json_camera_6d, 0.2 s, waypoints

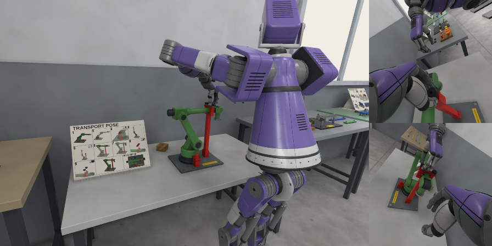R 376 -149 1314, 0 96 29, -100 0 -1, 41, tips 15 19 124, 24 75 125, 6 75 126, -10 40 66. L 176 -121 1204, -4 96 28, -68 18 -71, 20, tips 15 -29 124, 24 -64 125, 6 -64 125, -10 -43 56. Base. Camera 614, 4 -96 -29
{"right": {"position": [0.376, -0.149, 1.314], "rotation": [0.010, 0.295, -0.956, -1.000, 0.003, -0.010], "gripper": 0.041, "thumb": [0.015, 0.019, 0.124], "index": [0.024, 0.075, 0.125], "middle": [0.006, 0.075, 0.126], "ring": [-0.010, 0.040, 0.066]}, "left": {"position": [0.176, -0.121, 1.204], "rotation": [0.733, 0.220, -0.644, -0.679, 0.183, -0.711], "gripper": 0.020, "thumb": [0.015, -0.029, 0.124], "index": [0.024, -0.064, 0.125], "middle": [0.006, -0.064, 0.125], "ring": [-0.010, -0.043, 0.056]}, "base": [0.000, 0.000, 0.000]}

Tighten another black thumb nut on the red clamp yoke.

{"right": {"position": [0.376, -0.147, 1.314], "rotation": [0.011, 0.293, -0.956, -1.000, 0.004, -0.010], "gripper": 0.041, "thumb": [0.015, 0.019, 0.124], "index": [0.024, 0.075, 0.125], "middle": [0.006, 0.075, 0.126], "ring": [-0.010, 0.041, 0.065]}, "left": {"position": [0.175, -0.121, 1.205], "rotation": [0.464, 0.269, -0.844, -0.885, 0.098, -0.455], "gripper": 0.005, "thumb": [0.017, -0.045, 0.119], "index": [0.023, -0.056, 0.122], "middle": [0.006, -0.057, 0.122], "ring": [-0.010, -0.043, 0.056]}, "base": [0.000, 0.000, 0.000]}
